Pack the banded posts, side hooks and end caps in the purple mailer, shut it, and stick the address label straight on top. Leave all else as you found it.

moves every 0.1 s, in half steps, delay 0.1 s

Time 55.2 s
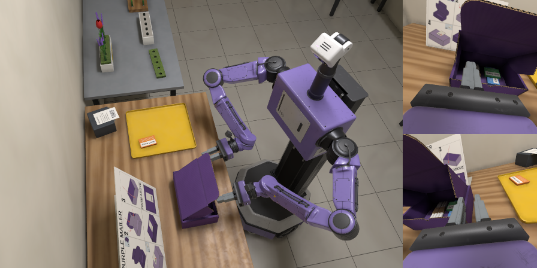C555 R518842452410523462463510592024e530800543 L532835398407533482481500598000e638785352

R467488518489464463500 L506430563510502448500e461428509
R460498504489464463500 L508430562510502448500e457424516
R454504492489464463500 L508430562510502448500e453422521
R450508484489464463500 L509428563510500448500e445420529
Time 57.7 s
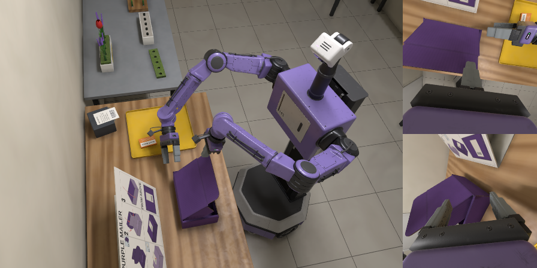C555 R482844443513547413445577533089e529768532 L518807433474596495482500598000e598755383

R510506468498500499500 L507500500
R516510443 L512500501501500498500
R521514426500500497500 L514500500
R522516420 L517502500
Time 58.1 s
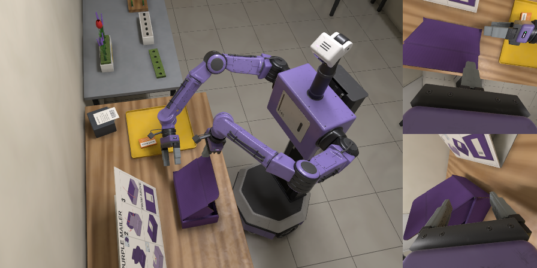C555 R484845438513546412446577533089e529770528 L519807433474597495482500598000e598755382

R522514427 L520506499500500497500
R520510448501502498500 L525512503
R516504470 L530518506499500502500
L536530508499500509500
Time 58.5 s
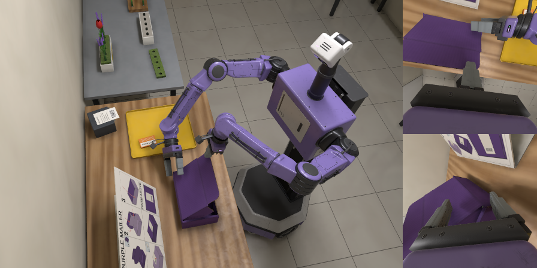C555 R487847427514547413447578533089e529772521 L522809433475597495482500598000e600756381

L541540507497500518500
R504500498 L546550508496500527500
L544556507494500533500
L537560507492500539500
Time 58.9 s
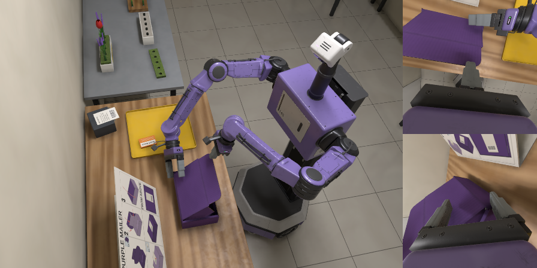C555 R488847426513547413447578534089e529771521 L528815434466594494481500598000e604758375

R503502500500500497500 L530560506492500543500
L519556504492500546500
R503502500 L508552503492500546500
L494548501494500543500
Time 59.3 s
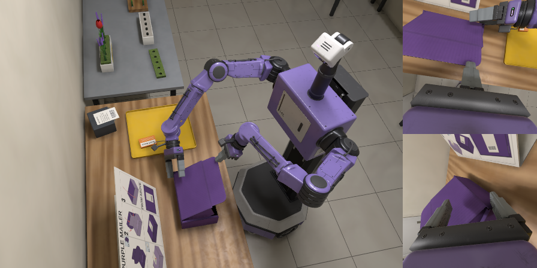C555 R488847426513547413447578534090e529772521 L534823435445583489481500598000e607761371

L484546501493500537500
L474542499496500529500
L465538494497500522500
L463534493
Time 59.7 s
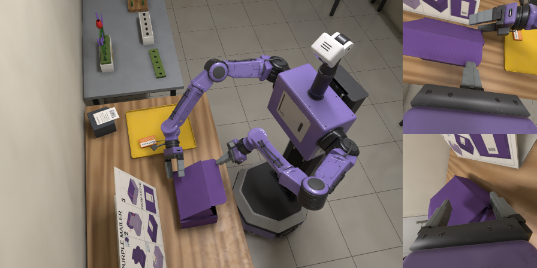C555 R488847427513547413447578534089e529771521 L533829435430571487481500598000e605764371

L461528492
L461524492
L461522492498500499500
L461522492500500497500
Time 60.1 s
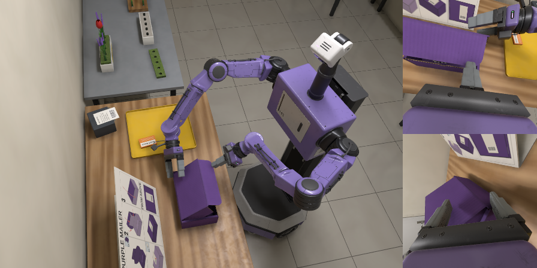C555 R488847427513547413447578534089e529771521 L527834434428568487481499598000e603767372

R506504499500498500500 L464522492501500496500
R507506500498496506500 L475528494502500494500
R510508503498492513500 L485532497502500494500
R512512504496488519500 L498540499500500493500
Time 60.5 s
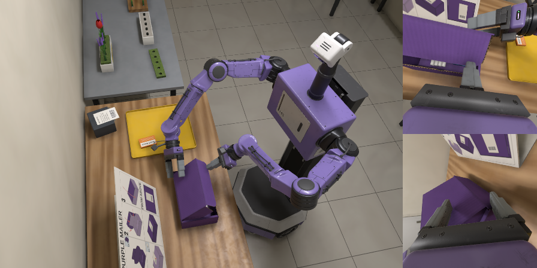C555 R488847427513547413445577533089e529771522 L523837433429570487481500598000e601770373

R515514506497486525500 L507544500500500493500
R515518506496484527500 L510544503
R515520506496484527500 L510542503502500494500
R515520506498486523500 L509538501
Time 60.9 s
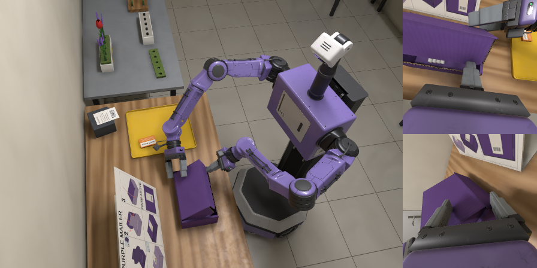C555 R490848427513546412434570527089e529772523 L524844434432572487481500598000e600773374

R511518505498488520500 L510534500502500494500
R511518505499490519500 L510530500
R511518505500490517500 L512524501501500496500
R510518507500490517500 L518512503
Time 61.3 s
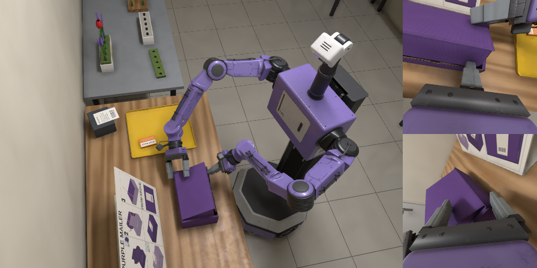C555 R491850428513546412425562522089e529773525 L526849434434574488481500598000e600775374

R510518507500488517500 L525502506
R508518506499488519500 L539488508
R508516506498488520500 L547478509
R507516507497488522500 L547474509
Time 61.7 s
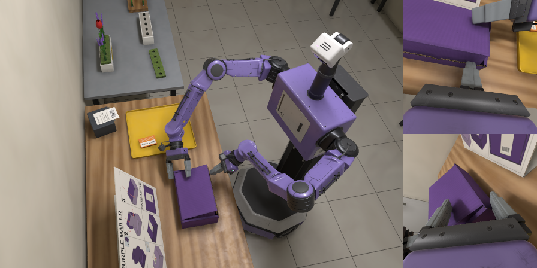C555 R492852428514546412418555517089e528774526 L530849435435575488481500598000e601774373

R509516509498488523500 L541478507
R507516507498488523500 L531482505
R507514507499488522500 L522484503
R505514506499490519500 L516488502
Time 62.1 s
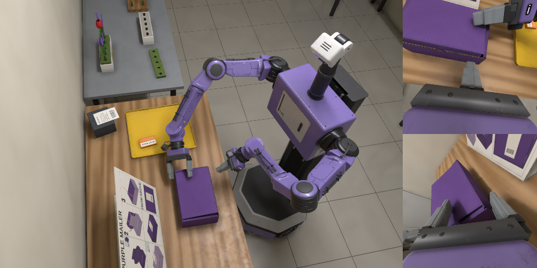C555 R493853429514546412412546510089e528775527 L537846436435575488481500598000e602771371

R504510505498492516500 L510490503
R504508505
R502506504
R500506503
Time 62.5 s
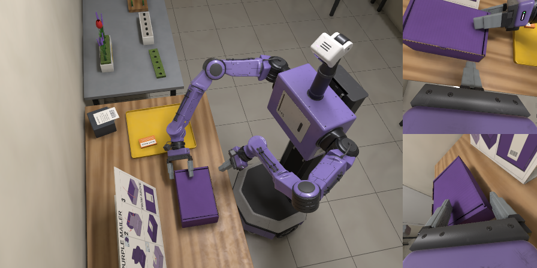C555 R494854430514546412408539506089e528776528 L538844436435575488481500598000e603770371

L500500500
hold
hold
R495482504
R486460510502500504500
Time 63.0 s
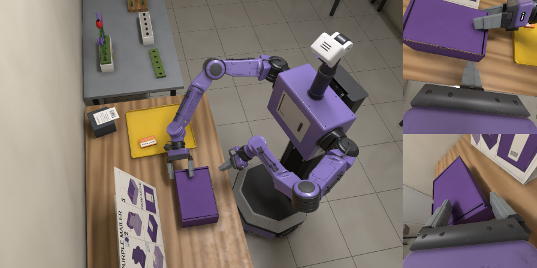C555 R494854430514546412408539506089e528775528 L538844436435575488481500598000e603770371

R475436524500504507500
R470428542497512510468
R461444558494522515500
R453464570491532520500
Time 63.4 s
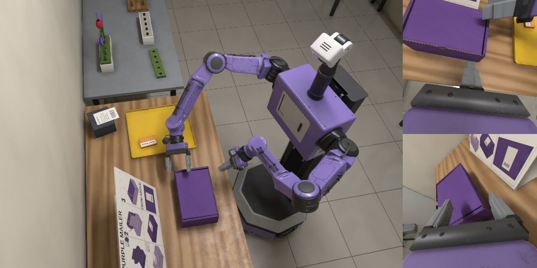C555 R490844435506546411407534511056e529768535 L538844436435575488481500598000e603770371

R448482573488540524500
R444490575488544524500
R443494580491546523500
R445494581494546523500
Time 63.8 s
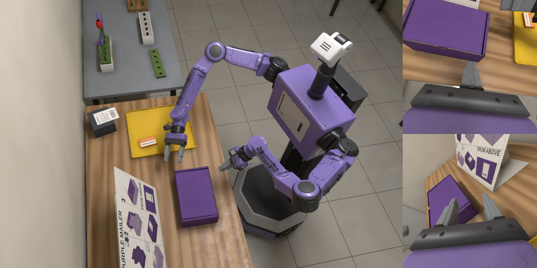C555 R481842446481539410408524530057e530773554 L538844436435575488481500598000e603770371

R450496577498540520500
R460498567503530517500
R464498561504524515500
R465498556505522513500
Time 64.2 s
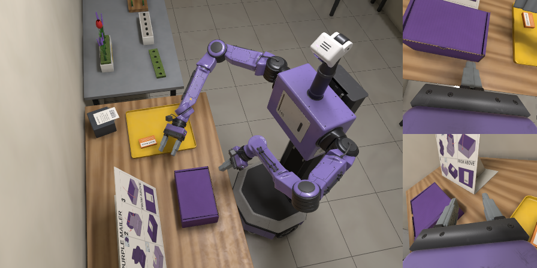C555 R474841457461536415413516547057e536789569 L538844436435575488481500598000e603770371

R455498574511526515500
R439496599518530520500
R431498618525528523500
R430500622534522524500
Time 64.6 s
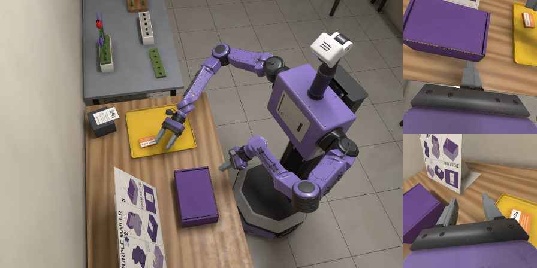C555 R467842470446538425420503559057e544800578 L538844436435575488481500598000e603770371

R436504614543512523500
R444506603547504521500e508460523
R451506593548494519500e504458518
R460508584549488518500e502466511
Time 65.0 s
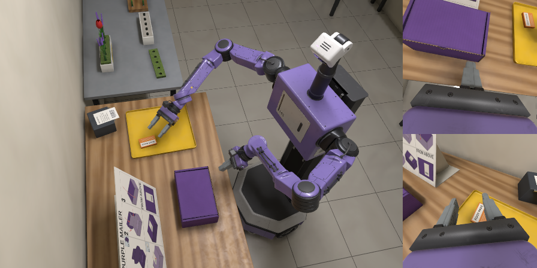C555 R457843487438547438423479561057e546794582 L538844436435575488481500598000e603770371

R464506578547484516500
R467506570547480516500
R471508565544478517500
R472508561544476517500
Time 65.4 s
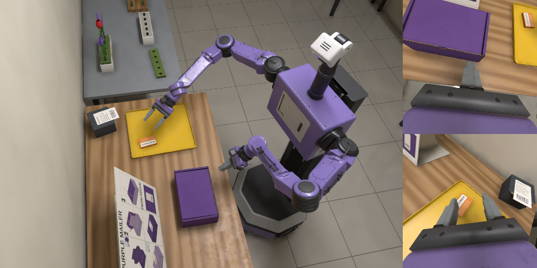C555 R452844499439556445421458545057e546790583 L538844436435575488481500598000e603770371

R473508559543474518500
R474506557543472518500
R475506556542470517500
R476506554542470517500
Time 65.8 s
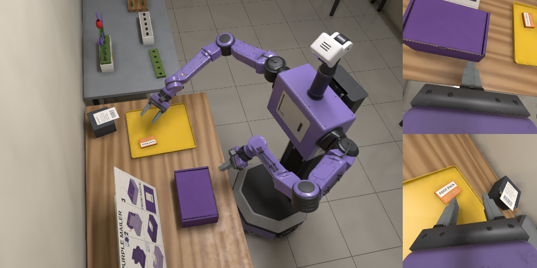C555 R448845508440563450421443522057e546788583 L538844436435575488481500598000e603770371

R478504548537472517500
R481504541531476515500
R486502530522482511500
hold
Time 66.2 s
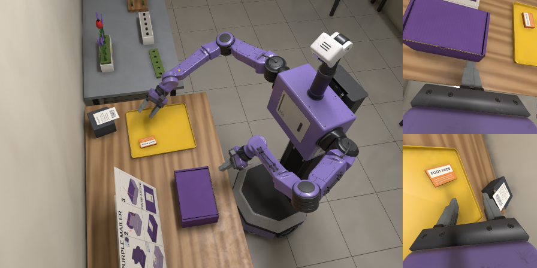C555 R445846515442567453425434500057e546787583 L538844436435575488481500598000e603770371

hold
hold
R500500500
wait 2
B506500505
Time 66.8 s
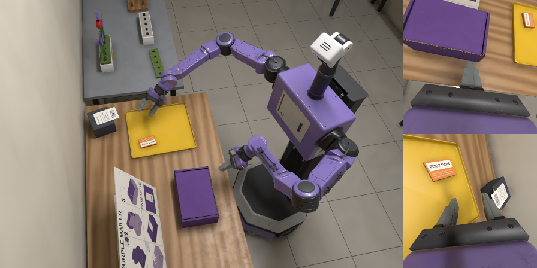C555 R444846516442567454425433497057e546787583 L538844436435575488481500598000e603770371

B518500514
B529500521
B530500519
B519500511
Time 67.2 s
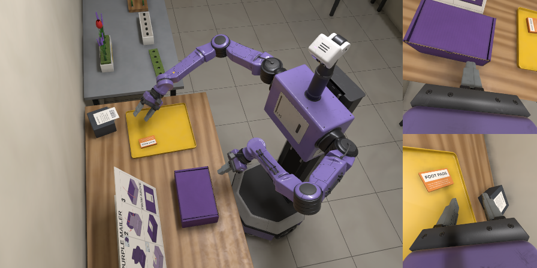C555 R436845502444567451426433493057e531787573 L534844427435575484476500597000e601770365

hold
hold
hold
hold
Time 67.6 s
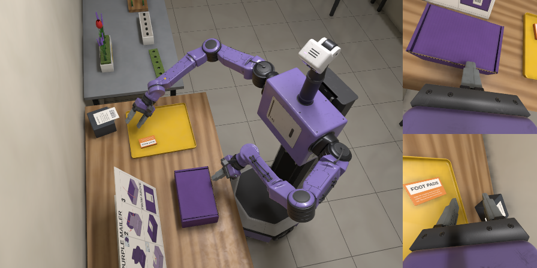C555 R433845500445567450426433493057e530787572 L532844426435575484476500597000e599770364

hold
hold
hold
hold
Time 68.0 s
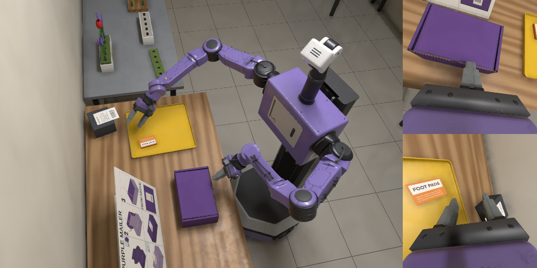C555 R432846498445567450426434492057e530787572 L531845424436575484475500597000e600770364

hold
hold
R492502509502500504500 L498498483500504500540
R488500524504500508500 L499494466500510503540
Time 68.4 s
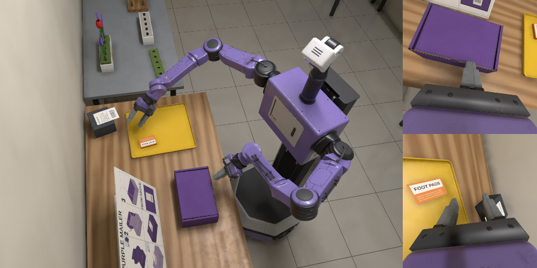C555 R432846498445567450426433492057e530787572 L531844425436575484475500597000e600770364

R477498551509502518500 L500486430499518507540
R467496573514502527500 L500480398500528510527
R454496592519502534500 L498476372500534513500
R450496603520502536500 L497474361500536513500
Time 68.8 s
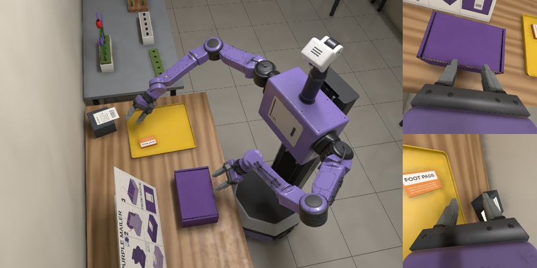C555 R429846506438564454432427489057e532787574 L531842414432573490485499599060e616771354

R449496605520502539500 L493474358500534513500
R453498603518502538500 L487476356498532512500
R462498582515502530500 L479480357500528510500
R471498561511502522500 L472484357501524508500
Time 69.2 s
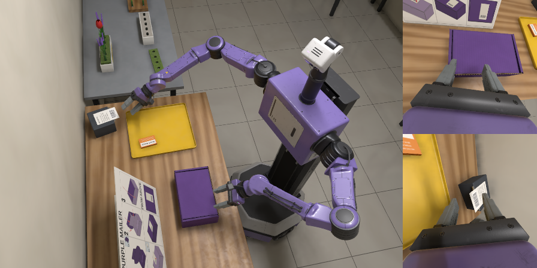C555 R421845522426554461448416481057e534788577 L530839392427569503504500600060e638772348

R482498535 L466486357501520508500
L462484362501516508500
L466484386499510507500
L474486415499506507500
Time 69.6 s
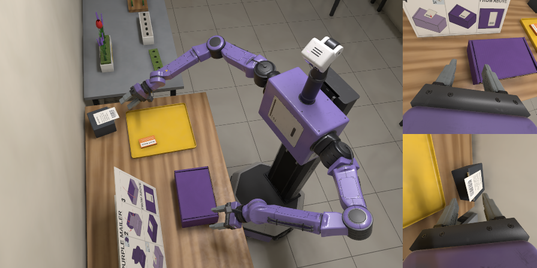C555 R418845528422550463454414479057e534788577 L525837370426566512516499599060e642768348

L485490449
L493496474
hold
hold
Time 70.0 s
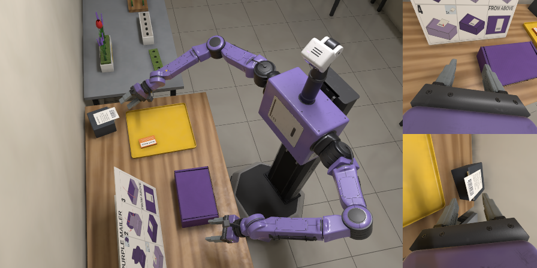C555 R418845528422550463454414479057e534788577 L522836361424564514517500598060e641769348

hold
hold
R479502488500498500500
R458508476502496501500
R441516468
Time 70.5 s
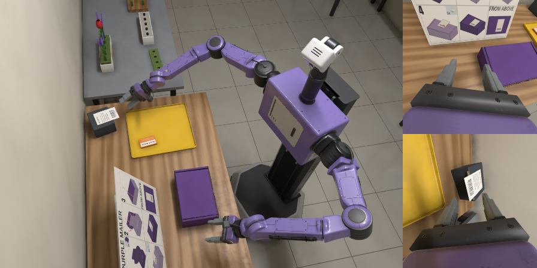C555 R417845527422550463454414479057e532789575 L522836361424564513517500598060e641769348

R440526467
R447528473500498500500
R458526479
R467522484
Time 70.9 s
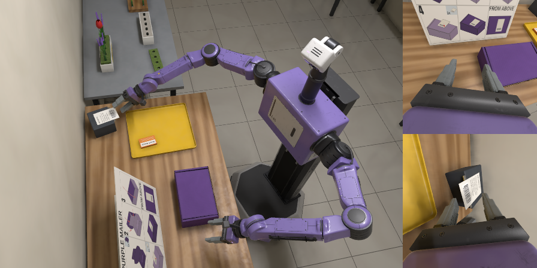C555 R408849522423550462455414477057e526795565 L522836361424564513517500598060e641769348

R474518487
R483514492
hold
hold
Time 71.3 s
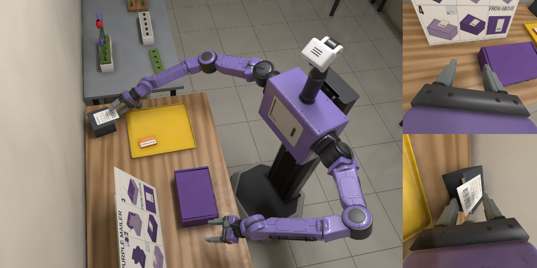C555 R404851520423550461455414477057e524798560 L522836361424564513517500598060e641769348

hold
hold
R500498500500500500460
R498498499500500500460
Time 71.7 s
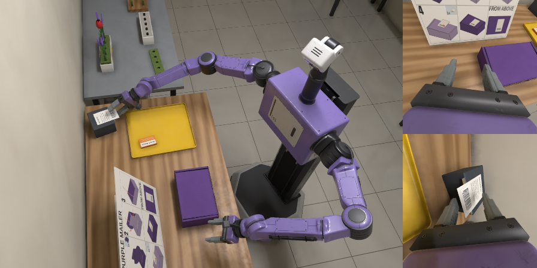C555 R404852520423550462455414477046e524798560 L522836361424564513517500598060e641769348

R500498500500500500460
R500500500500500500483
hold
hold
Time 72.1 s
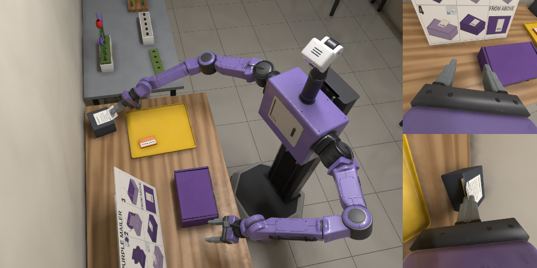C555 R403851520422550461455413478000e524798559 L522836361424564513517500598060e641769348

hold
R498488499
R496470499
R493446497
R491428495
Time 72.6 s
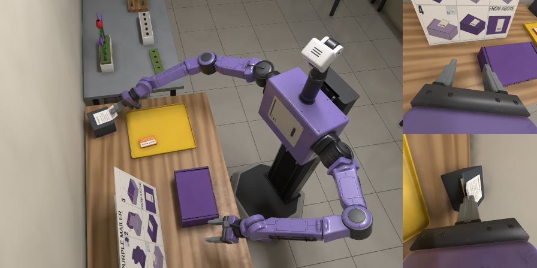C555 R403849520423550461455414477000e524796560 L522836361424564513517500598060e641769348

R495414496
R506404492
R530416473500502500500
R556436450500504500500
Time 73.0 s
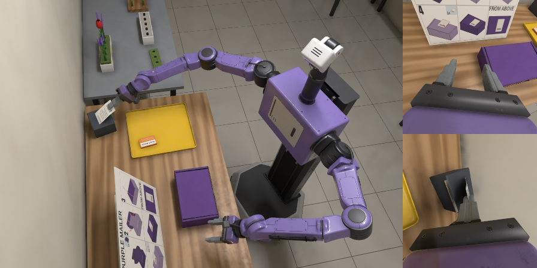C555 R403836519423550462455414477000e524789564 L522836361424564513517500598060e641769348

R580462423500506500500e529462547
R595476407498506499500e527484540
R603484398498506499500e522494533
R604484394499506502500e516498521
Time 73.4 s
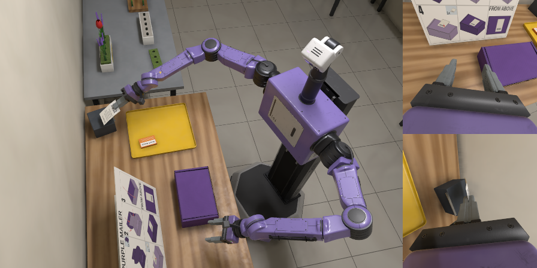C555 R415830508422551464454414478000e528784570 L522836361424564513517500598060e641769348

R605484392499508502500e508500509
R605486392499508502500e502502501
R606486391499508502500
R607490393499506502500
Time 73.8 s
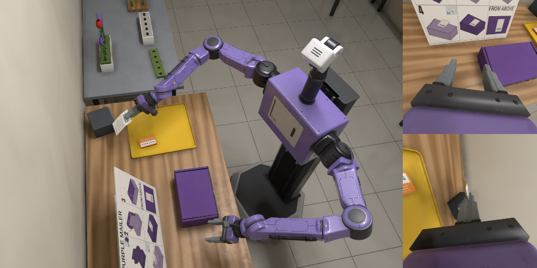C555 R431828491420551467453414480000e529784571 L522836361424564513517500598060e641769348

R605488392499506502500
R607488393500506500500
R607488393500506500500
R607490393500508500500e463502434
